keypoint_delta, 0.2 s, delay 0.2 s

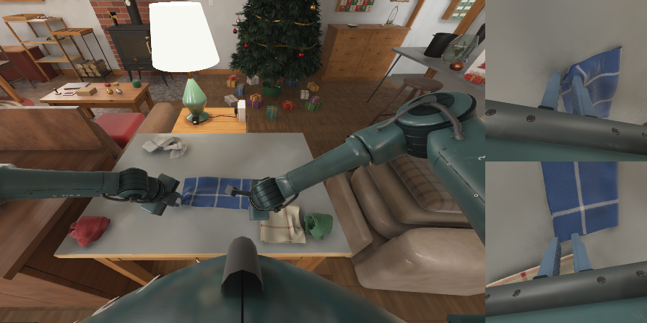R 32 525 323, -14 89 43, -1 -43 90, 18. L -224 527 337, 17 91 37, 40 -41 82, 18. Base. Head 0 45. Camera 1320, 0 71 71, 100 0 0

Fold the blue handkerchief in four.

R501471495 L496471495501498503498502495 B500500500
